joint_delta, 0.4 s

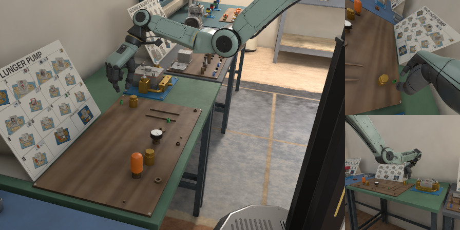R joints 28 32 66 35 -87 -70, 673 -171 879, -1 0 -100, 71 70 -1, 11, tips 20 34 149, 20 78 150, 8 52 90, -13 48 79. Torso joints 710. Base. Camera 496 1088 1458, -1 -88 -48, -100 -1 6

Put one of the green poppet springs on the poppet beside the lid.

R493499452504549475499t500500500i500501500m500500500r500500499
